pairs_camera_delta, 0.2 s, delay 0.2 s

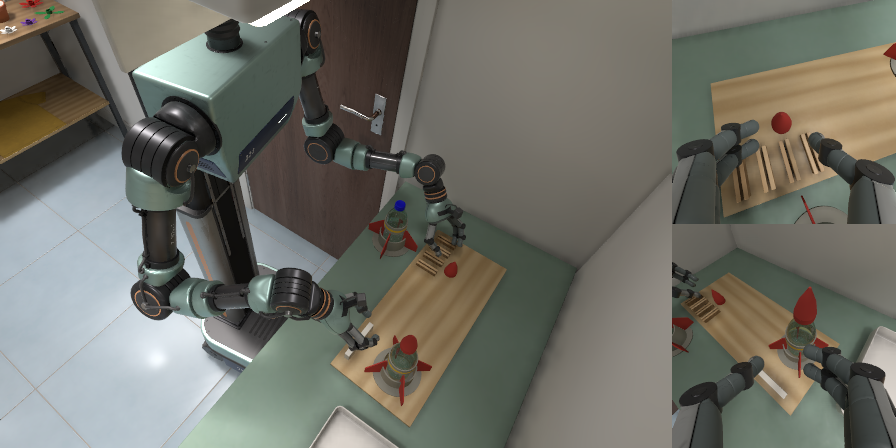R 69 223 901, 64 43 64, 8 79 -61, 42, tips 0 -30 145, 12 29 146, -12 29 147. L 320 64 1186, 29 90 34, -84 41 -35, 53, tips 0 36 145, 12 -35 147, -12 -35 146. Base. Camera 1060, 3 -62 -79

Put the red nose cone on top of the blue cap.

R: position x=+0 y=+0 z=+0 rotation rx=+0.0 ry=+0.0 rz=+0.0 grip=+1 thumb thumb_x=+0 thumb_y=-1 thumb_z=+0 index index_x=+0 index_y=-1 index_z=+0 middle middle_x=+0 middle_y=-1 middle_z=+0 | L: position x=+7 y=+22 z=+12 grip=+1 thumb thumb_x=+0 thumb_y=+0 thumb_z=+0 index index_x=+0 index_y=+0 index_z=+0 middle middle_x=+0 middle_y=+0 middle_z=+0 | base forward=+0 left=+0 turn_left=+0.0
